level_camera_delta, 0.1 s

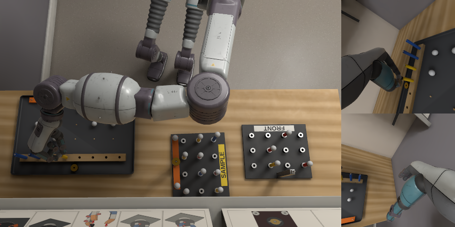R -645 836 320, 0 100 0, -47 0 -88, 119, tips 21 -14 152, 30 130 154, 6 130 155. L -373 1055 152, 25 90 -35, 67 10 73, 1, tips 19 -44 152, 24 -75 155, 9 -56 79. Camera 1154, 0 96 27, 100 0 0

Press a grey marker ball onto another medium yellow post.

R499501498500500500500 L501507499501500499499t505482494i503520494m500500500
